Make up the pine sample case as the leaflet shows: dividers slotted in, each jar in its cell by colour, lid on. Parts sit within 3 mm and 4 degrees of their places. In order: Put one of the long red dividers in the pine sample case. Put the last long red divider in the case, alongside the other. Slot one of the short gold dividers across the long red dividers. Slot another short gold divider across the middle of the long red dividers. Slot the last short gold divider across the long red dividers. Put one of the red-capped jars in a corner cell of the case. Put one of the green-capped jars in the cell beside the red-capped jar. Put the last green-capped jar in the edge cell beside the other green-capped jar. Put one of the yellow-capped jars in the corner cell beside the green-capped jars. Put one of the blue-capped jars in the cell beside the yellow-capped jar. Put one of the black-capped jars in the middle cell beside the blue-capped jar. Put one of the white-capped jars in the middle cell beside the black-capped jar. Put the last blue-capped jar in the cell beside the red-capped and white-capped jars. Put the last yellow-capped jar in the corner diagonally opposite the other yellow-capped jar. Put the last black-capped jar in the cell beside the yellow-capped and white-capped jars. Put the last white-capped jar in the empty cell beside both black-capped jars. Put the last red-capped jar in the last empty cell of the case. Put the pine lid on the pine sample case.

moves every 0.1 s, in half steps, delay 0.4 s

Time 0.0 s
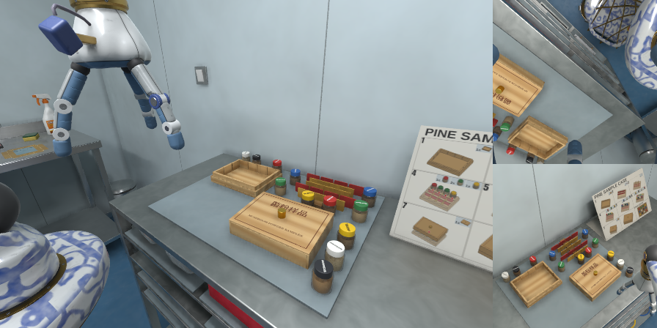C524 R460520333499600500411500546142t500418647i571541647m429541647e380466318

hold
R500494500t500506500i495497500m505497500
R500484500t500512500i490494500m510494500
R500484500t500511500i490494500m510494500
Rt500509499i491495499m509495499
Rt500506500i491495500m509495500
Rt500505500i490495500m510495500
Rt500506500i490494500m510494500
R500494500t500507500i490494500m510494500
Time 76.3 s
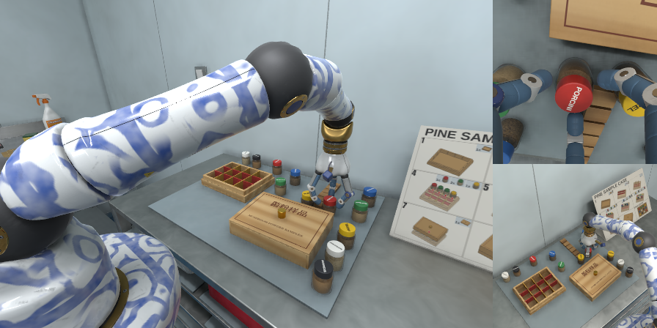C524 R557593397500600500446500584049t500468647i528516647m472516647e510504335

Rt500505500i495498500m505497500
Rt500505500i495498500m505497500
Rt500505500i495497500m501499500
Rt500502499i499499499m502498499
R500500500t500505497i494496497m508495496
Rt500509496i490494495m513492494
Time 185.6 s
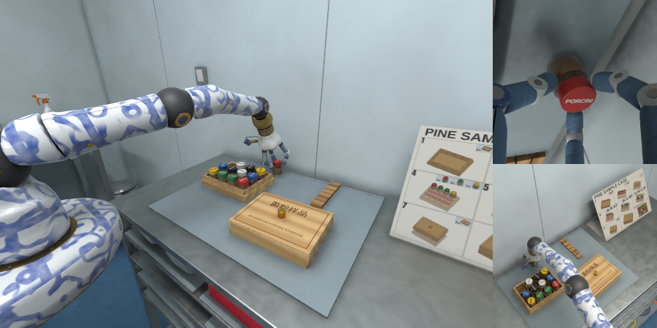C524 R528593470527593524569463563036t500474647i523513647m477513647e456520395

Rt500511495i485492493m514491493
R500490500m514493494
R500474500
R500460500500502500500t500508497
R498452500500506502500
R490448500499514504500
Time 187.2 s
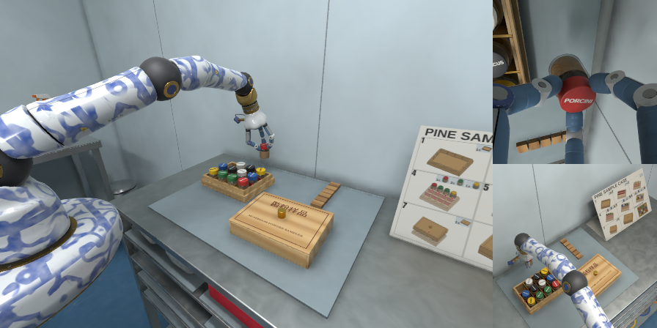C524 R512574471528595512591470530031t500478645i521511646m479512646e448500397

R436500504498536502500
R438498505498534502500
R440500505498532500500
R453502503498528500500
R469506502498520500500
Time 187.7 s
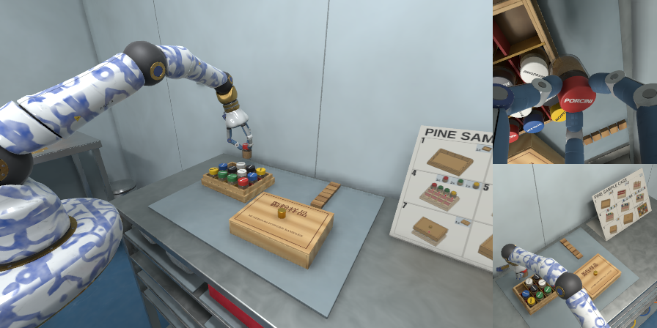C524 R495574472528596501596472497031t500478645i521511646m479512646e439493401

R484508501498512500500
hold
Ri485495494m515495494
hold
hold
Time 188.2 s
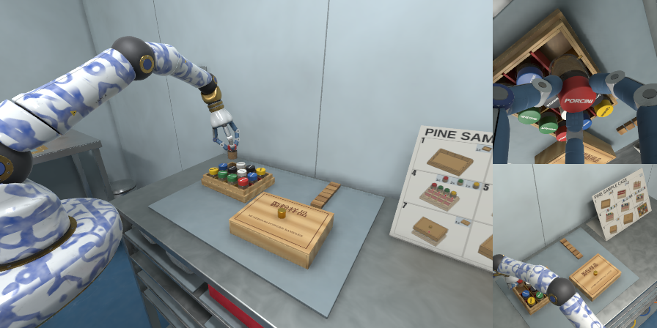C524 R482575473528596492592471474031t500478645i521511646m479512646e434492405

R500514502503502496500
R498528502503506494500
R498538502
R500544500502502498500
R500546500
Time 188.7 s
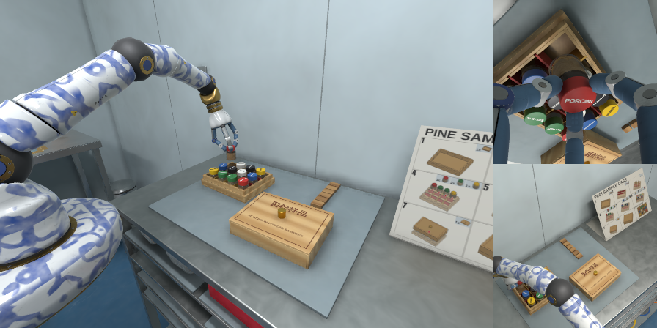C524 R482577473529595492591470472031t500478645i521512646m479512646e433492406

R500544500
R500534500t500506498m516496494
R500524500
hold
R500502500i485495494
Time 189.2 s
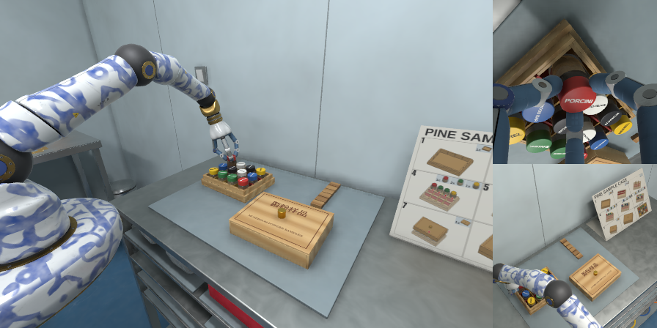C524 R482588473530595492590469470031t500478645i521512646m479512646e434497408

hold
hold
Rt500503499i492498497m508497497
Rt500499500i499500500m501500500
Ri501500500m499500500
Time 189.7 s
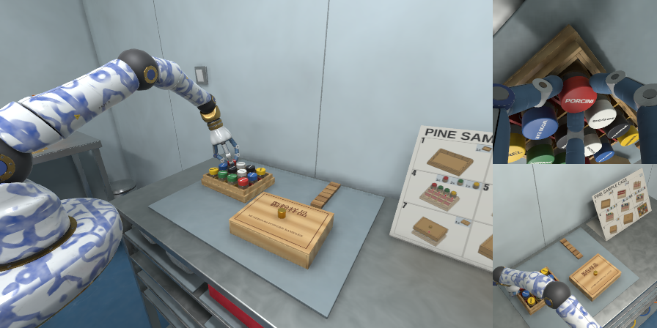C524 R482591473530595493590469470031t500479645i521512646m479513646e434498409

Rt500498500i501500500m499501500
Rt500497500i501501500m498501500
Rt500496501i502501500m498501500
Rt500490501i505504500m494503500
Rt500487502i504503500m496502500
Rt500486502m497501500
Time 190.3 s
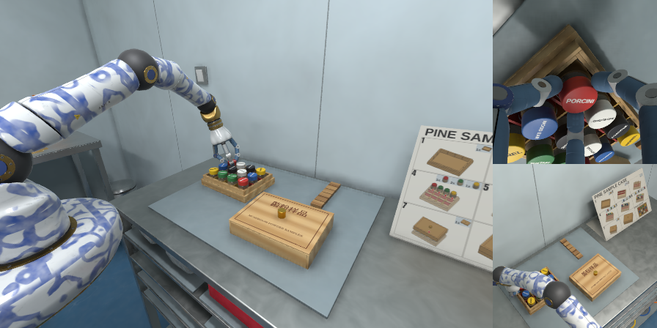C524 R482592473530595493590469470035t500478645i524513647m477514646e434498409

Rt500486503
R496494501t500485503m499500500
R496476501t500485503e503492494
R502464490500502500500t500487503
R515456466504510503500t500500501
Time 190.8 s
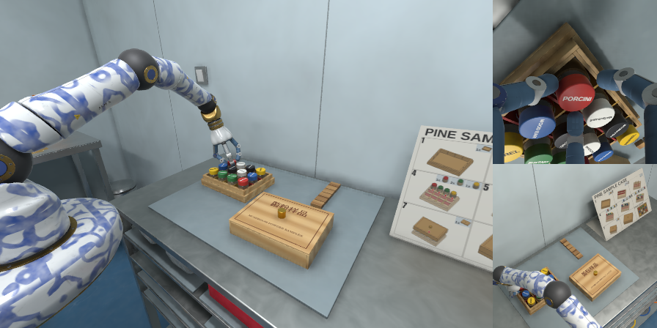C524 R482591473531595493590469469044t500473644i528516647m473516646e434498408

R525462442507516505500t500507499
R536482419507520507500t500508499
R542496406507524507500
R543500400509524508500
R543500400508524510500t500501500e529466434
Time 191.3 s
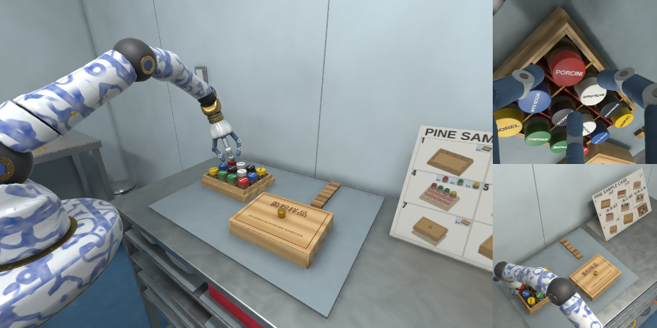C524 R485583466528596494588471463052t500462648i528516647m472516646e436489402

R543500400506524509500e530476437
R543500402504524509500e526480440
R543500402506524509500
R543500400506526509500
R543500400504526509500
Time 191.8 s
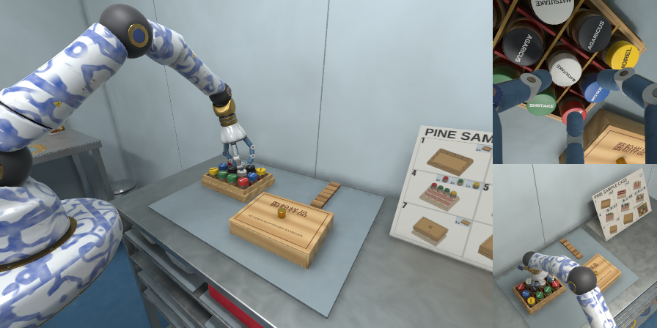C524 R496582439520598496579481442049t500467647i528516647m472516646e443479384

R543500402504524509500
R543500402504524509500
R543500400504524509500e523504443
R541498400502524509500e523508443
R541498404502524509500
